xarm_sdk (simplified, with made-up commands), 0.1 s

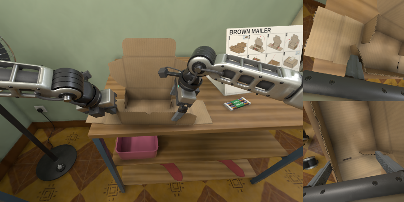R 488 -88 63, 22 20 -95, 98 -4 22, 110. L 463 146 55, 43 -23 -87, 1 -97 26, 0. Base. Head 0 42. Camera 122 1 411, 74 0 -67, 0 -100 0
right.set_servo_cartesian([487.7, -88.0, 63.0, 167.2, -12.0, 90.3])
right.set_gripper_position(850)
left.set_servo_cartesian([463.0, 146.1, 54.8, 163.7, -24.5, 7.5])
left.set_gripper_position(0)
base.move(0.0, 0.0, 0.0)
head.move(-0.1, 42.0)

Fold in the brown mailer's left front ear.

right.set_servo_cartesian([484.2, -90.2, 47.2, 170.8, -11.2, 89.5])
right.set_gripper_position(848)
left.set_servo_cartesian([478.5, 119.1, 55.0, 164.0, -22.0, 6.9])
left.set_gripper_position(1)
base.move(0.1, 0.0, 0.0)
